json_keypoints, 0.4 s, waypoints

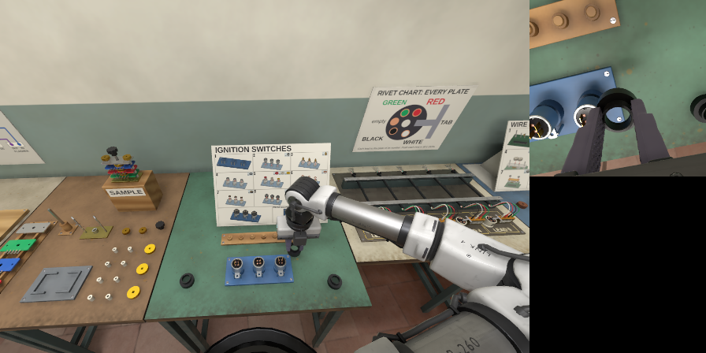R 594 -109 103, 1 -1 -100, 0 -100 1, 27. Base. Camera 254 -4 683, 75 -4 -66, -5 -100 0
{"arm": {"points": [592.5, -108.0, 223.0, 593.6, -85.3, 102.8, 593.5, -132.2, 103.1]}, "base": [0.0, 0.0, 0.000]}

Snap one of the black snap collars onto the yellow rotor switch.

{"arm": {"points": [580.6, -66.4, 222.6, 583.0, -46.7, 102.6, 582.9, -85.8, 102.6]}, "base": [0.8, -0.1, 0.000]}
